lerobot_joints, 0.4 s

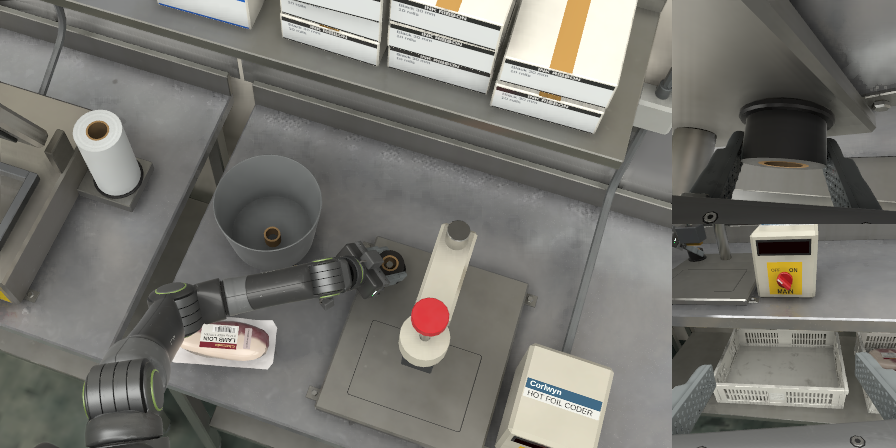R joints 30 31 62 97 -79 98, 631 -262 159, 32 88 -34, 94 -33 3, 110. L joints 6 40 81 17 -43 30, 570 559 48, 70 31 -64, -40 91 0, 58. Torso joints 815. Camera 353 -169 1809, 6 43 -90, 99 -15 0
{"right_j1.pos": 30.2, "right_j2.pos": 31.3, "right_j3.pos": 62.4, "right_j4.pos": 97.3, "right_j5.pos": -79.3, "right_j6.pos": 97.8, "right_grip.pos": 100, "left_j1.pos": 5.7, "left_j2.pos": 40.3, "left_j3.pos": 81.5, "left_j4.pos": 17.4, "left_j5.pos": -42.7, "left_j6.pos": 30.0, "left_grip.pos": 52, "t1.pos": 814.7}

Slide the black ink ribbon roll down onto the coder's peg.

{"right_j1.pos": 30.1, "right_j2.pos": 31.4, "right_j3.pos": 62.8, "right_j4.pos": 97.4, "right_j5.pos": -79.3, "right_j6.pos": 98.0, "right_grip.pos": 100, "left_j1.pos": 5.6, "left_j2.pos": 40.3, "left_j3.pos": 81.5, "left_j4.pos": 17.7, "left_j5.pos": -42.7, "left_j6.pos": 29.9, "left_grip.pos": 68, "t1.pos": 814.5}
